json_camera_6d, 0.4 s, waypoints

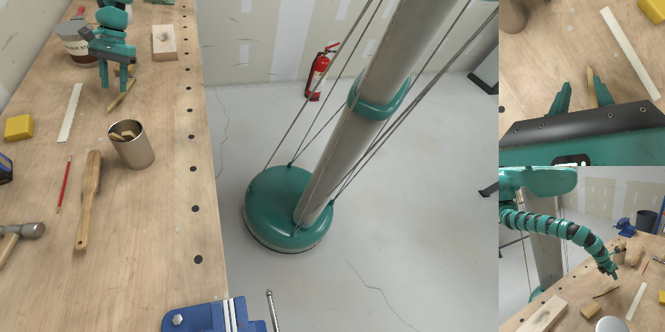R -406 -242 705, -23 86 46, -97 -21 -9, 42. Camera 1406, 6 -59 -80
{"arm": {"position": [-0.406, -0.242, 0.705], "rotation": [-0.025, 0.471, -0.882, -0.973, -0.214, -0.086], "gripper": 0.042}}

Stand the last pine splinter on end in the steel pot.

{"arm": {"position": [-0.421, -0.256, 0.719], "rotation": [-0.071, 0.527, -0.847, -0.953, -0.287, -0.098], "gripper": 0.042}}
